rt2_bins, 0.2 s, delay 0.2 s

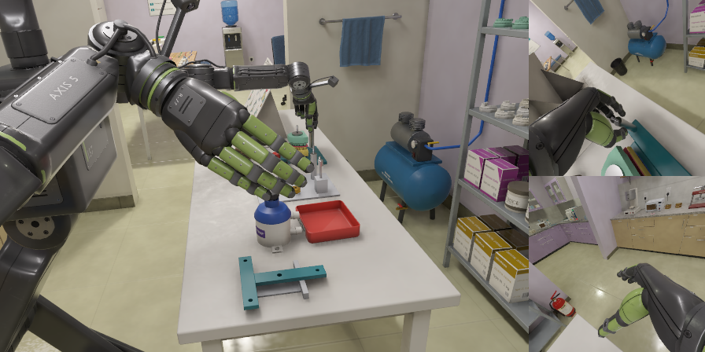R 418 -344 328, 73 18 -66, 24 -97 0, 96, tips 15 -12 123, 21 106 124, 4 106 125, -13 107 122, -28 104 102. L 652 491 91, 5 2 -100, -34 -94 -3, 18, tips 15 -25 124, 27 -59 126, 2 -57 125, -9 -40 68, -21 -39 61. Base. Camera 355 -784 497, 9 91 -41, 99 -13 -6

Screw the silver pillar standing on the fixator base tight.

0 128 128 128 128 128 128 0 128 128 128 128 128 128 128 128 128 128 128 128 128 128 128 128 128 128 128 128 128 255 127 118 126 127 136 126 130 133 126 128 128 128 128 128 128 128 128 128
